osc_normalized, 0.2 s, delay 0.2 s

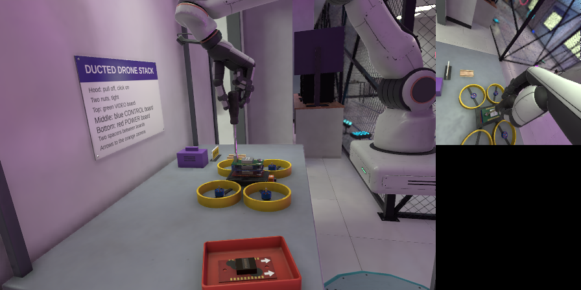R 571 70 1140, 0 1 -100, -63 -77 -1, 26, tips 23 41 176, 34 85 178, 9 91 178, -14 61 80, -31 59 72. Base. Camera 383 887 1215, 28 -93 -25, -96 -27 -8

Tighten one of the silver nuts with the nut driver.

[-0.003, 0.002, 0.004, -0.002, 0.000, 0.332, 0.51, -0.004, -0.030, 0.002, 0.001, 0.027, 0.001, 0.000, 0.030, 0.001, 0.001, -0.004, 0.007, 0.000, 0.000, 0.000, 0.000, 0.000, 0.000]
